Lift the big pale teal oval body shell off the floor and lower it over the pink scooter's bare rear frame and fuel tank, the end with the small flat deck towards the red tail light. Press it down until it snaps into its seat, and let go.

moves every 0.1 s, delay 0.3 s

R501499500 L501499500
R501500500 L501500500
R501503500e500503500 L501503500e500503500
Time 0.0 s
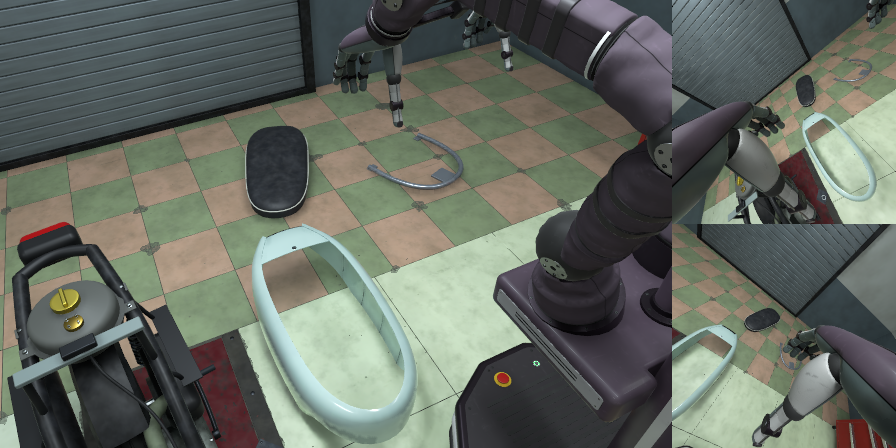C543 R571620512500600500458500591114t515476637i521609641m504609641r487610636l472611618e673569468 L509608444500600500542500409114t515524637i521391641m504391641r487390636l472389618e587575364

R501507500e500507500 L501507500e500507500
R501511500e500512500 L501511500e500512500
R501515500e500516500 L501514500e500516500
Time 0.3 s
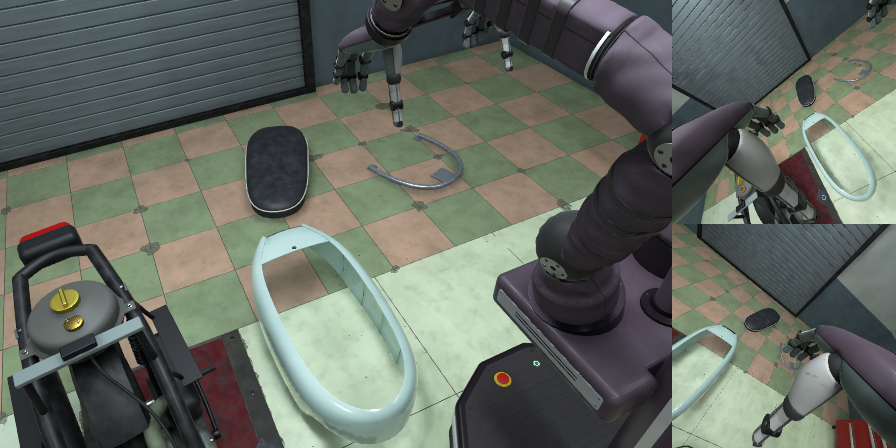C543 R571621512500600500458500591114t515476637i521609641m504609641r487610636l472611618e673569468 L509608444500600500542500409114t515524637i521391641m504391641r487390636l472389618e587575364

R501519500e500520500 L501518500e500520500
R502523500e501523500 L502522500e500523500
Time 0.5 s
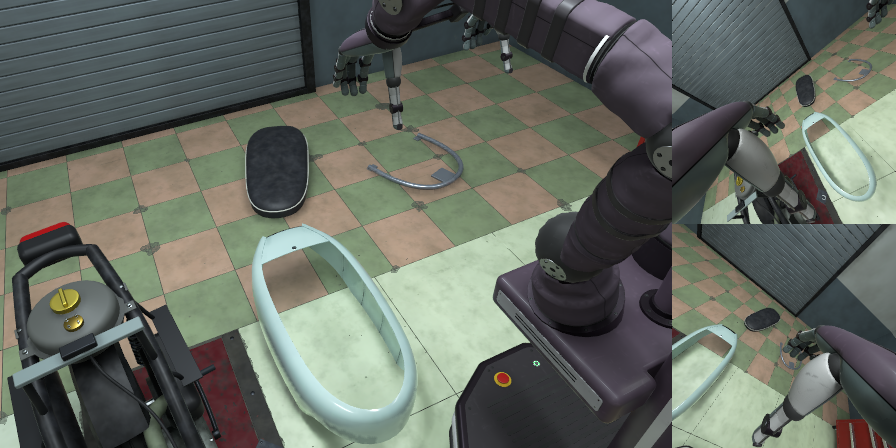C543 R571623512500600500458500591114t515476637i521609641m504609641r487610636l472611618e672571468 L509610444500600500542500409114t515524637i521391641m504391640r487390636l472389618e587577364

R502527500e501525500 L502526500e501525499
R501530500e501526500 L501530500e501526499
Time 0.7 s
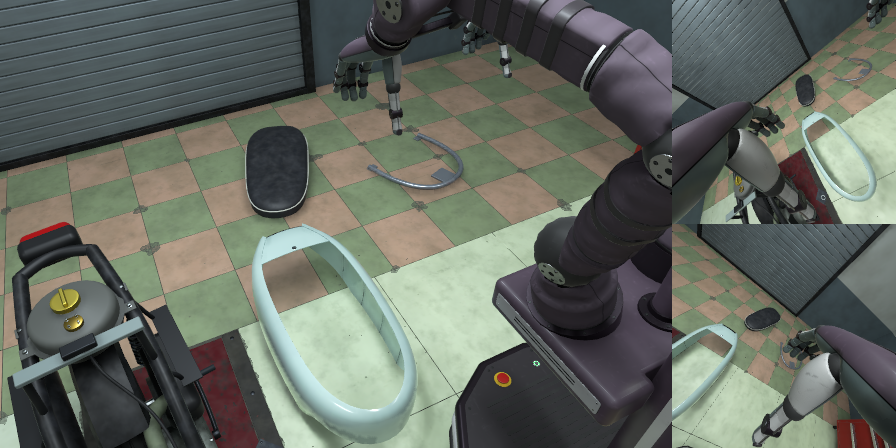C543 R571626512500600500458500591114t515476637i521609641m504609641r487610636l472611618e672574468 L509613444500600500542500409114t515524637i521391641m504391641r487390636l472389618e587580364

R501529499e500526500 L501529499e501526499
R501528500e500526500 L501528499e501526499
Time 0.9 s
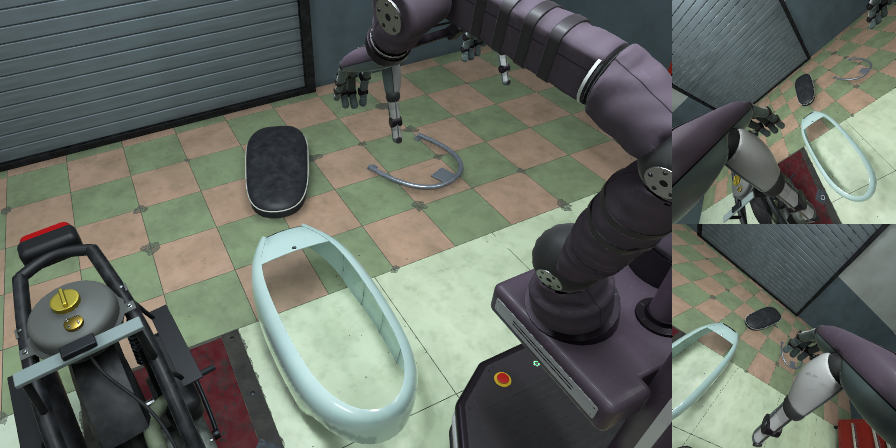C543 R571630512500600500458500591114t515476637i521609641m504609641r487610636l472611618e673578468 L509618444500600500542500409114t515524637i521391641m504391641r487390636l472389618e587585363

R501525500e500526500 L501525499e501526500
R501525500e500526500 L501525500e500526500
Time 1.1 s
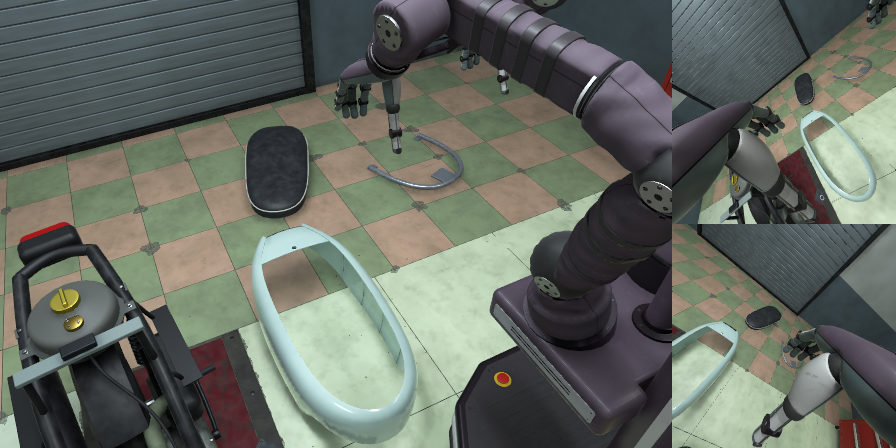C543 R571636512500600500458500591114t515476637i521609641m504609641r487610636l472611618e673583468 L509623444500600500542500409114t515524637i521391641m504391641r487390636l472389618e587589363

R501524500e500526500 L501525500e500526500
R501525499e500526500 L501525500e500526500
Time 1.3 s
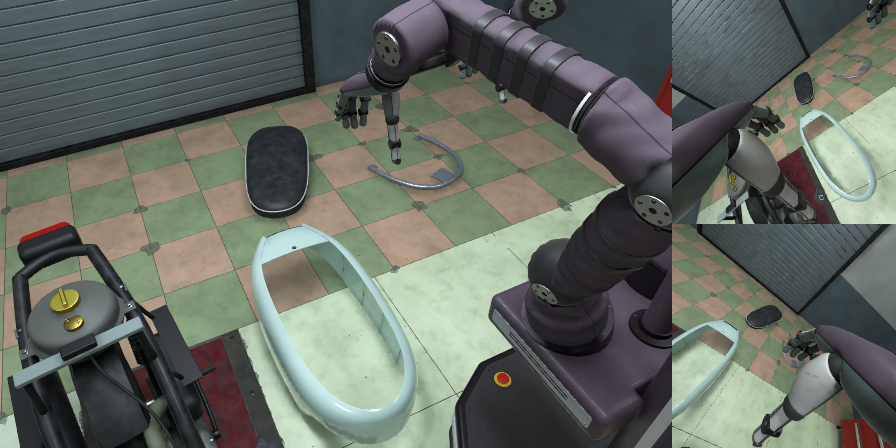C543 R571641512500600500458500591114t515476637i521609641m504609641r487610636l472611618e673587468 L509628443500600500542500409114t515524637i521391641m504391641r487390636l472389618e587594363

R501526500e500526500 L501526500e500526500
R501525500e500526500 L501525500e500526500
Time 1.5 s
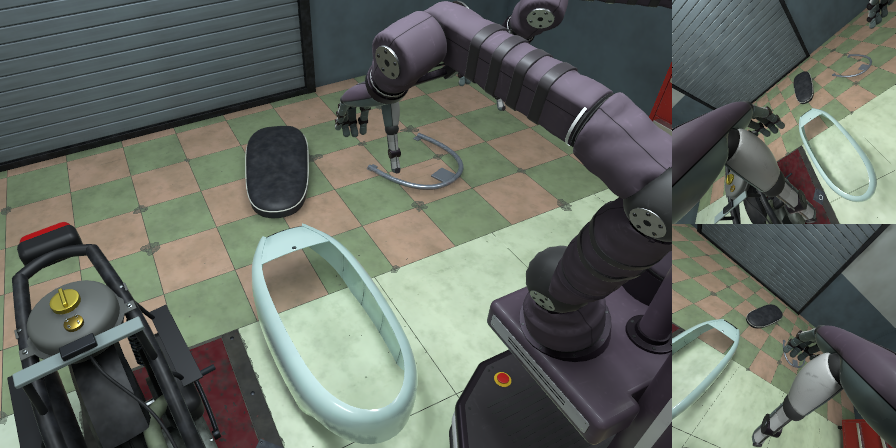C543 R571645512500600500458500591114t515476637i521609641m504609641r487610636l472611618e673592468 L509632444500600500542500409114t515524637i521391641m504391641r487390636l472389618e587598363

R501524500e500526500 L502524500e500526500
R501525500e500526500 L502525500e500526500
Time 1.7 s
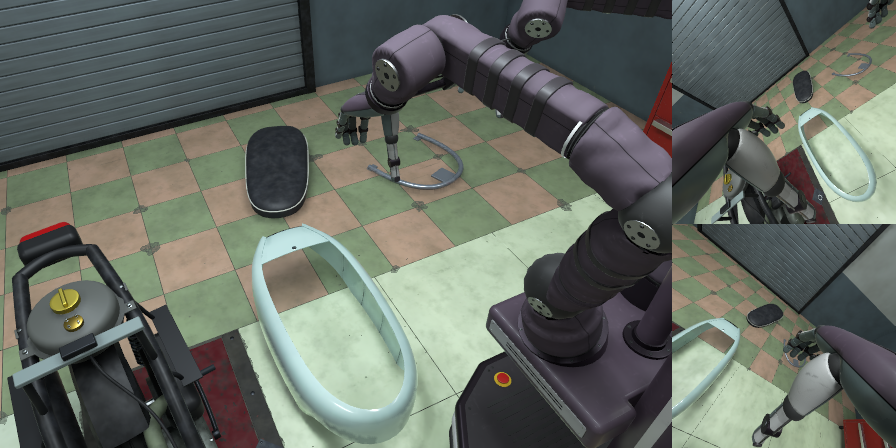C543 R571649512500600500458500591114t515476637i521609641m504609641r487610636l472611618e673596468 L509637443500600500542500409114t515524637i521391641m504391641r487390636l472389618e587603363

R501525500e500526500 L501525500e500526500
R501525500e500526500 L501525500e500526500
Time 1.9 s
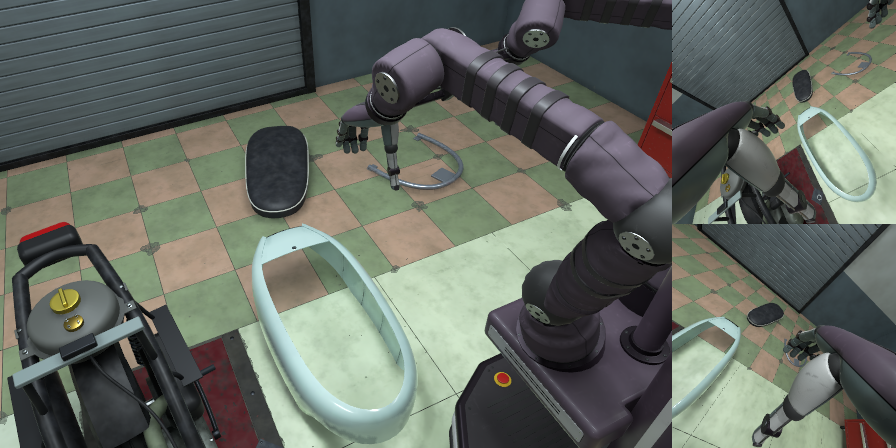C543 R571654512500600500458500591114t515476637i521609641m504609641r487610636l472611618e673601468 L509641444500600500542500409114t515524637i521391641m504391641r487390636l472389618e587607363

R501526499e500526500 L501526500e500526500
R501526499e500526500 L501525500e500526500
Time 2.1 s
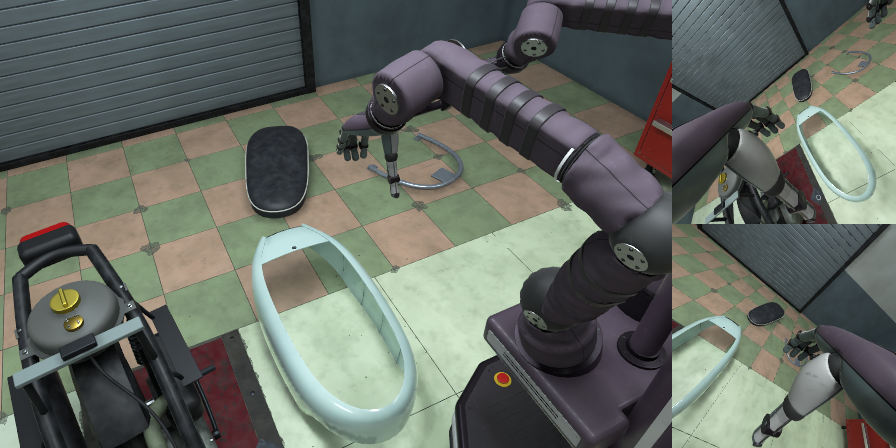C543 R571658512500600500458500591114t515476637i521609641m504609641r487610636l472611618e673605468 L509646444500600500542500409114t515524637i521391641m504391641r487390636l472389618e587612363

R501525500e500526500 L501525500e500526500
R501524500e500526500 L501524500e500526500
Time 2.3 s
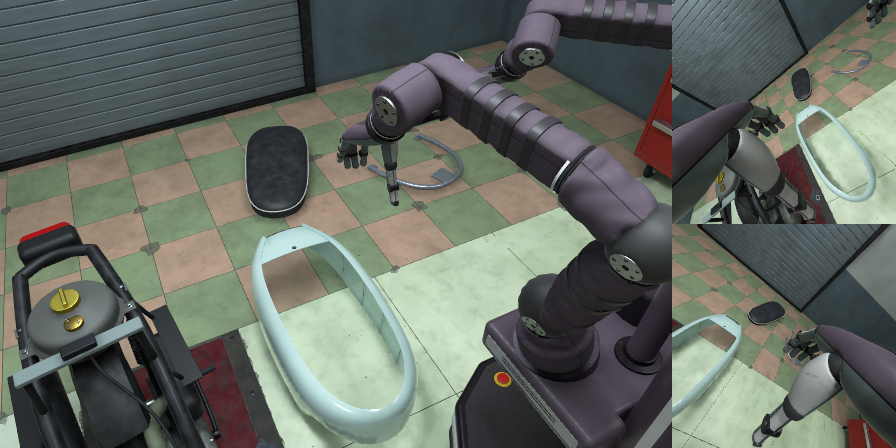C543 R571663512500600500458500591114t515476637i521609641m504609641r487610636l472611618e673610468 L509650444500600500542500409114t515524637i521391641m504391641r487390636l472389618e587616363

R501526500e500526500 L501526500e500526500
R501526500e500526500 L501525500e500526500
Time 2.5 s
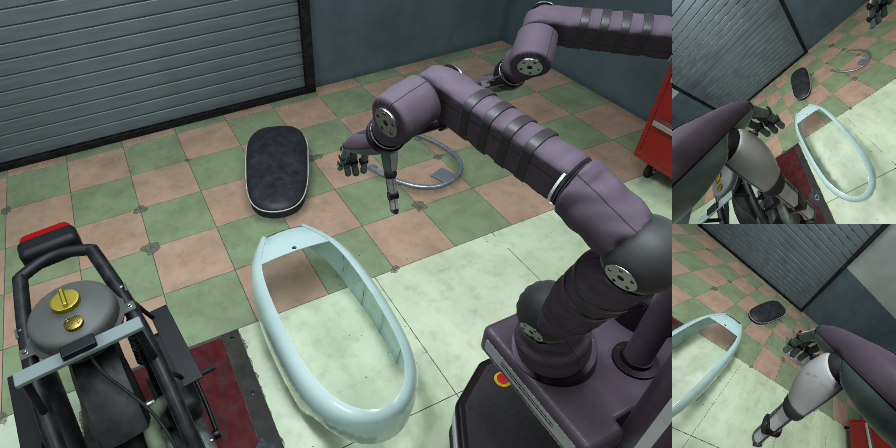C543 R571667512500600500458500591114t515476637i521609641m504609641r487610636l472611618e673614468 L509655444500600500542500409114t515524637i521391641m504391640r487390636l472389618e587621363

R501525500e500526500 L501525499e500526500
R501524500e500526500 L501524499e500526500
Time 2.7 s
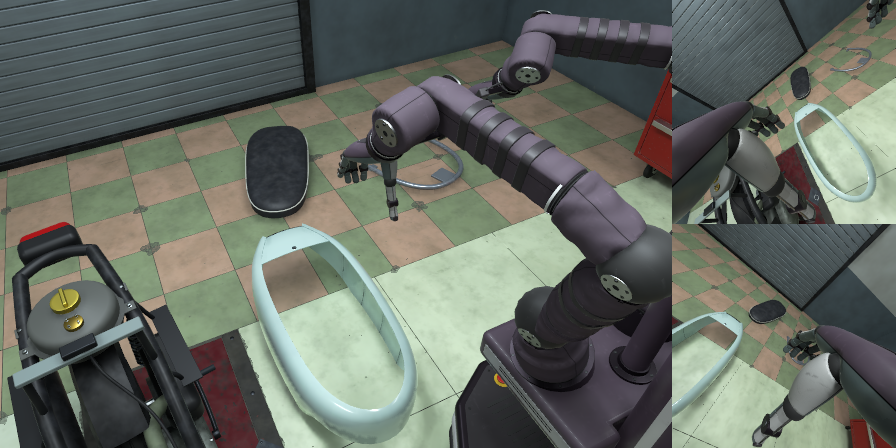C543 R571672512500600500458500591114t515476637i521609641m504609641r487610636l472611618e673619468 L509659444500600500542500409114t515524637i521391641m504391641r487390636l472389618e587625363

R501525500e500526500 L501525500e500526500
R501525500e500526500 L501525500e500526500
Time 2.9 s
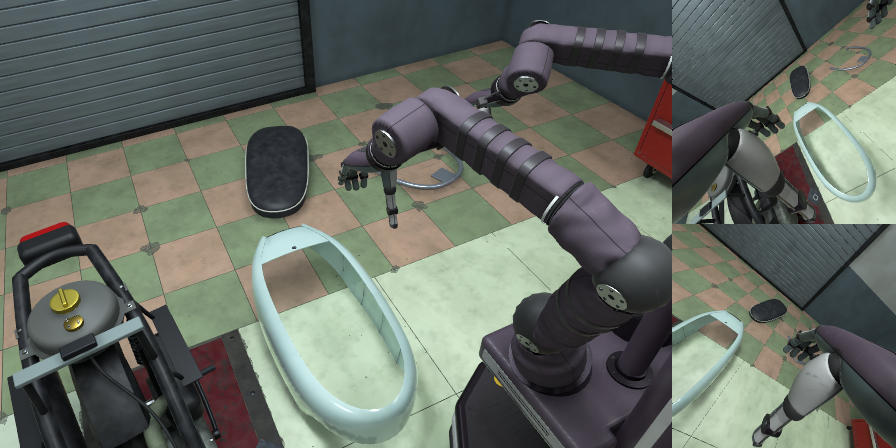C543 R571676512500600500458500591114t515476637i521609641m504609641r487610636l472611618e673623468 L509664444500600500542500409114t515524637i521391641m504391641r487390636l472389618e587630363

R501526500e500526500 L501526500e500526500
R501525500e500526500 L501524500e500526500
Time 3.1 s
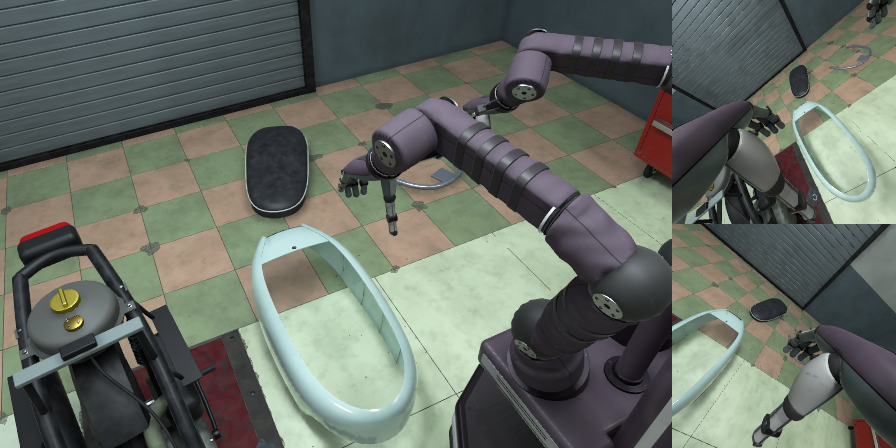C543 R571681512500600500458500591114t515476637i521609641m504609641r487610636l472611618e673628468 L509668443500600500542500409114t515524637i521391641m504391641r487390636l472389618e587634363

R501525500e500526500 L501524500e500526500
R501525500e500526500 L501524500e500526500
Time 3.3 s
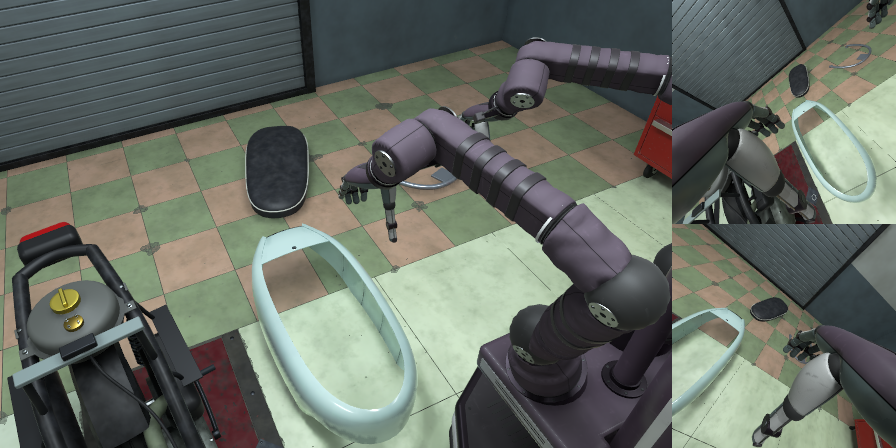C543 R571685512500600500458500591114t515476637i521609641m504609641r487610636l472611618e673632468 L509673444500600500542500409114t515524637i521391641m504391641r487390636l472389618e587639363

R501525500e500526500 L501525500e500526500
R501526500e500526500 L501526500e500526500
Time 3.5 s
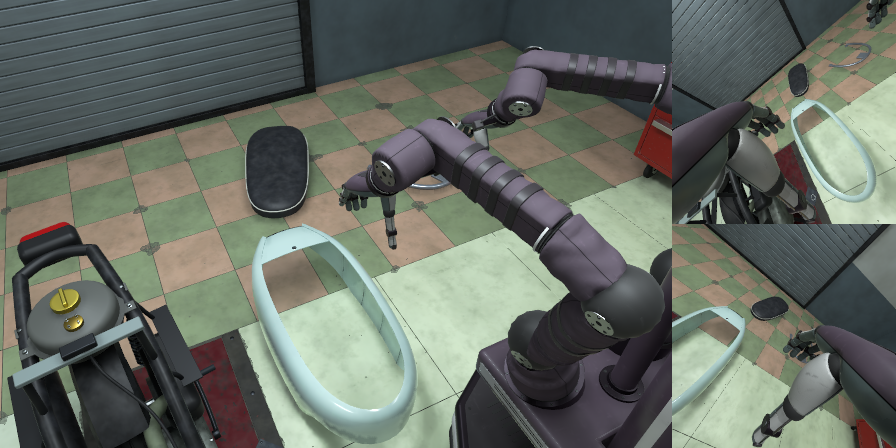C543 R571690512500600500458500591114t515476637i521609641m504609641r487610636l472611618e673637468 L509677444500600500542500409114t515524637i521391641m504391641r487390636l472389618e587643363

R501526500e500526500 L501526500e500526500
R501526500e500526500 L501526500e500526500
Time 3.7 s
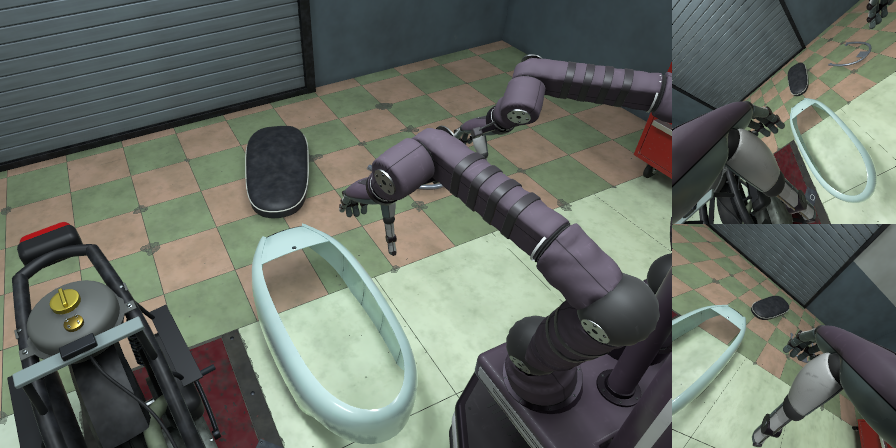C543 R571694512500600500458500591114t515476637i521609641m504609641r487610636l472611618e673641468 L509681444500600500542500409114t515524637i521391641m504391641r487390636l472389618e587647363

R501524499e500526500 L501524500e500526500
R501525499e500526500 L501525500e500526500
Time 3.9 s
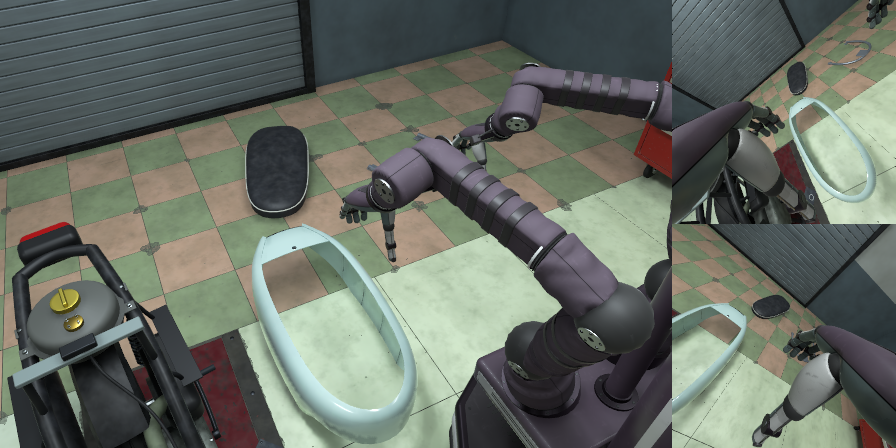C543 R571699512500600500458500591114t515476637i521609641m504609641r487610636l472611618e673646468 L509686444500600500542500409114t515524637i521391641m504391641r487390636l472389618e587652363

R500525500e500526500 L501525500e500526500
R500525500e500526500 L501525500e500526500
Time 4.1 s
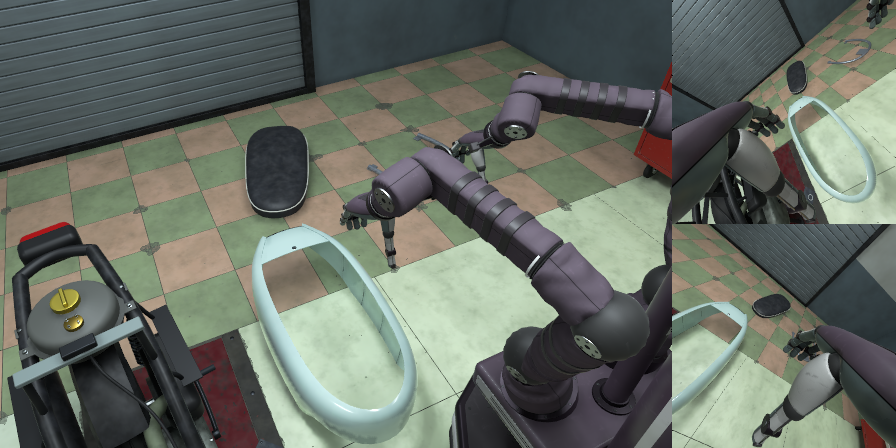C543 R571703512500600500458500591114t515476637i521609641m504609641r487610636l472611618e673650468 L509690444500600500542500409114t515524637i521391641m504391641r487390636l472389618e587656363

R500523500e500526500 L501523499e500526500
R501520500e500526500 L501519499e499526501
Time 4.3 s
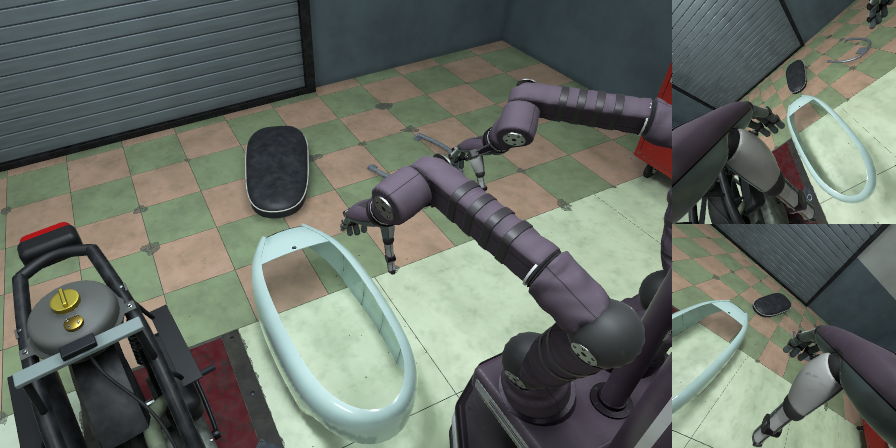C543 R571708512500600500458500591114t515476637i521609641m504609641r487610636l472611618e673655468 L509695444500600500542500409114t515524637i521391641m504391641r487390636l472389618e587661363

R501516500e500522500 L501515500e499521501
R501511500e500515500 L500511500e499515501
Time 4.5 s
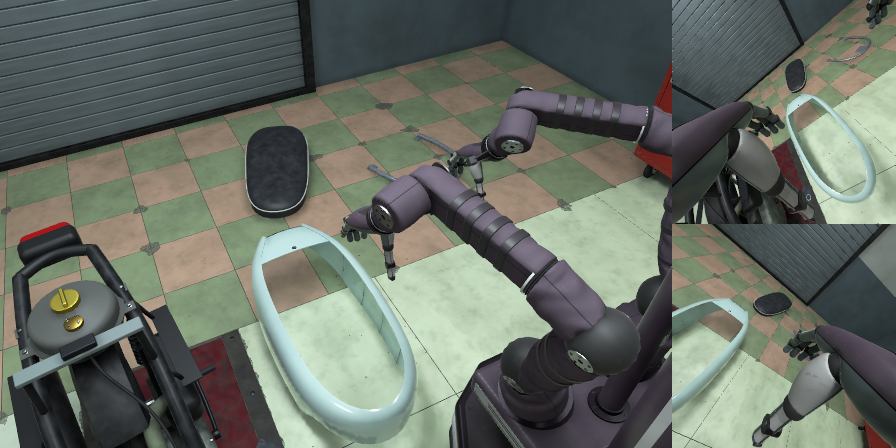C543 R571712512500600500458500591114t515476637i521609641m504609641r487610636l472611618e673659468 L509699444500600500542500409114t515524637i521391641m504391641r487390636l472389618e587665363

R501507500e500508500 L500507500e500508500
hold
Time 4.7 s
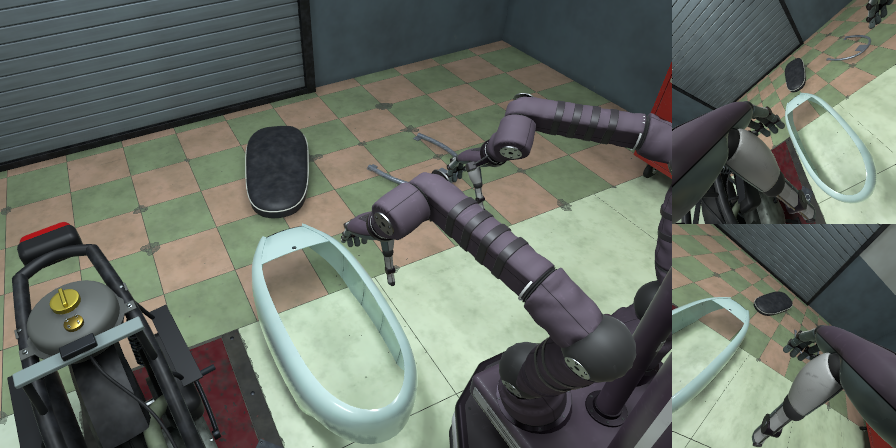C543 R571715512500600500458500591114t515476637i521609641m504609641r487610636l472611618e673663468 L509702443500600500542500409114t515524637i521391641m504391641r487390636l472389618e587670363

L501501500
hold
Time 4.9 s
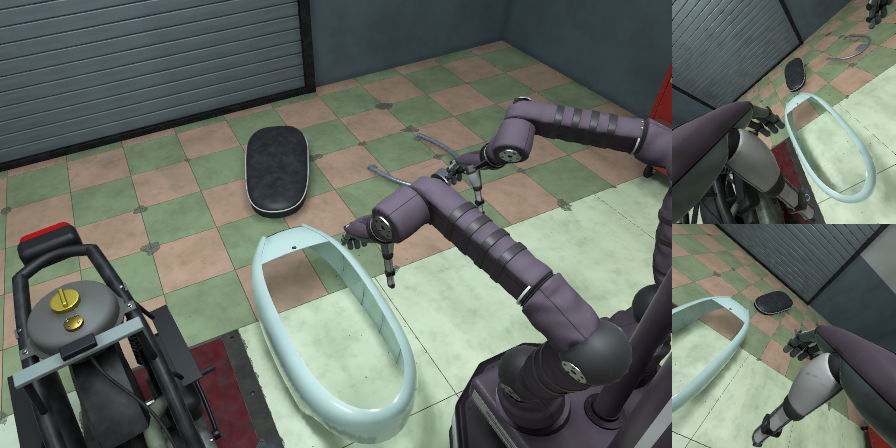C543 R571716512500600500458500591114t515476637i521609641m504609641r487610636l472611618e673665468 L509704444500600500542500409114t515524637i521391641m504391641r487390636l472389618e587671364

hold
R510500504 L501506506500497500500t500496502i500505500m500505500r500505500l500504502
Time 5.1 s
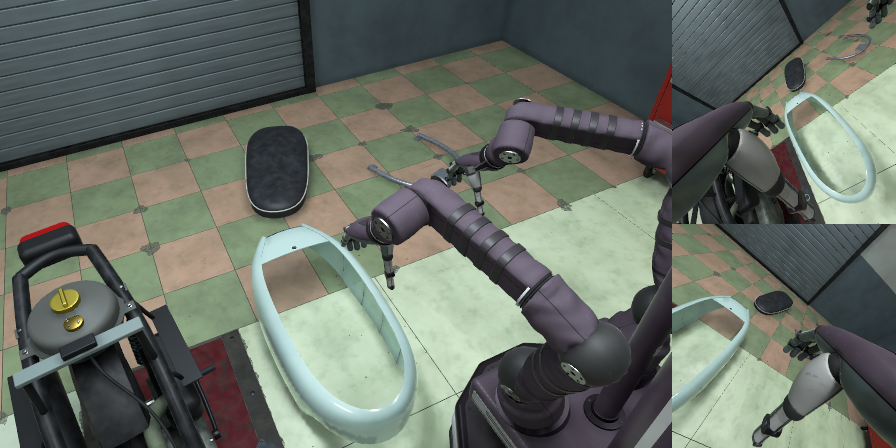C543 R571717512500600500458500591114t515476637i521609641m504609641r487610636l472611618e673665468 L509704444500600500542500409114t515524637i521391641m504391641r487390636l472389618e587672364

R521500509 L501514514501494501500
R536499516 L501524524501490501500i500505500m500505500r500505500
R546499521 L501531532501486501500t500497501i500501500m500501500
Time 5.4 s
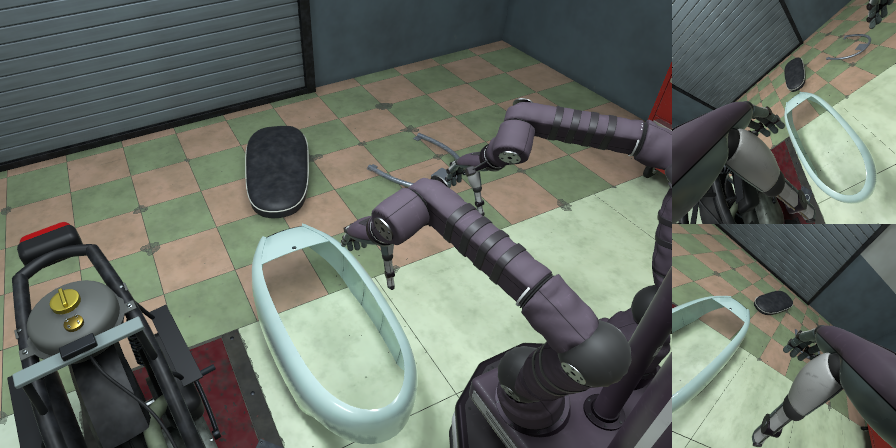C543 R572717512500600500458500591114t515476637i521609641m504609641r487610636l472611618e673665468 L509704444500600500542500409114t515524638i521392641m504391640r487391636l472390619e587671364

R554499524 L501538540502483501500t500499500i500501500m500501500
R557500526 L501543544502481502500t500499500
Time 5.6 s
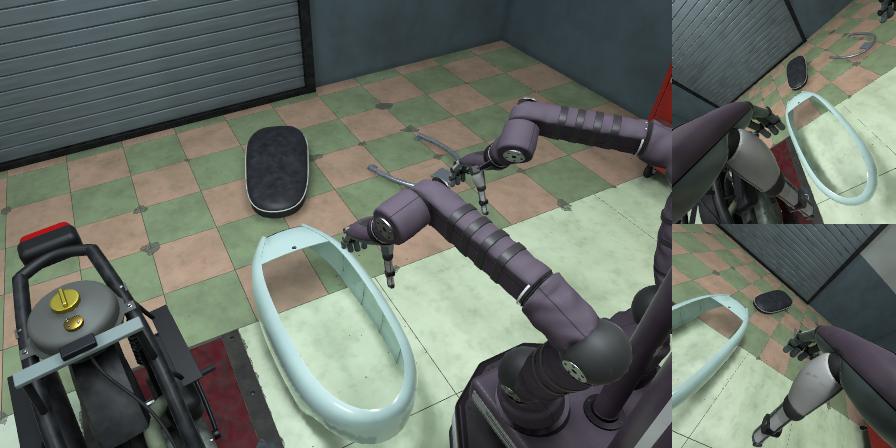C543 R577717515500600500458500591114t515476637i521609641m504609641r487610636l472611618e678665467 L509708448500600501547501412110t515521639i521396641m504395640r487395636l472393620e588671365

R559500526 L501546547502480502500
R559500526 L501547548502479502500
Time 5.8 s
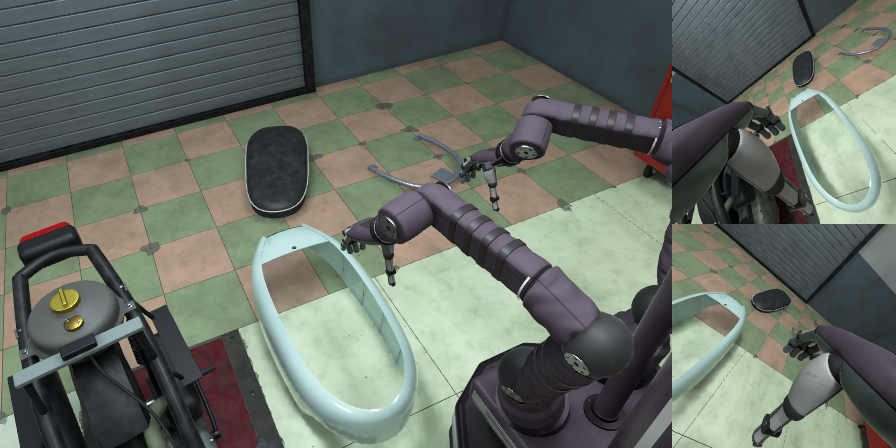C543 R586717518500600500458500591114t515476637i521609641m504609641r487610636l472611618e685665466 L510714454500600501556501417108t515519639i521396641m504396640r487396636l472393620e589669368

R559499527 L501547548503479502500
R559499527 L501547548503479503500
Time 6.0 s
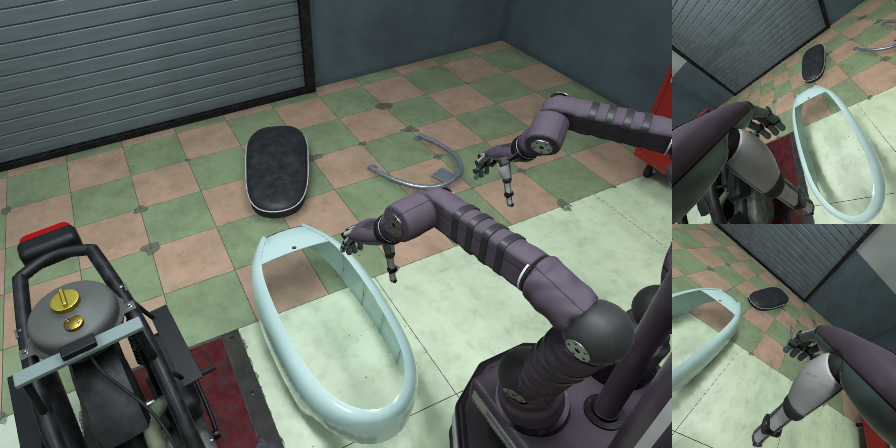C543 R596717522500600500458500591114t515476637i521609641m504609641r487610636l472611618e693666464 L510722462498600502565502424108t515519639i521397641m504396640r487396636l472393620e590667374

R556499525 L501547547503480503500
R551500523 L501546546503481502500e487493549
